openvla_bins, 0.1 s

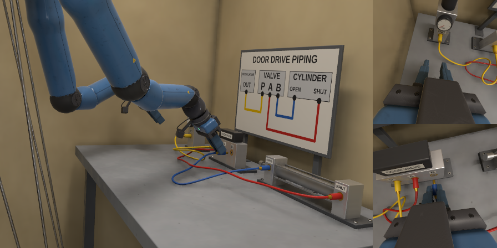R 116 87 1358, 50 79 35, 41 14 -90, 14. L -113 -19 1626, 57 73 38, 41 15 -90, 30. Base. Camera 321, 7 -99 -13

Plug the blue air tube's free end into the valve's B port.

130 128 129 128 128 128 0 128 128 128 128 128 128 82 128 128 128
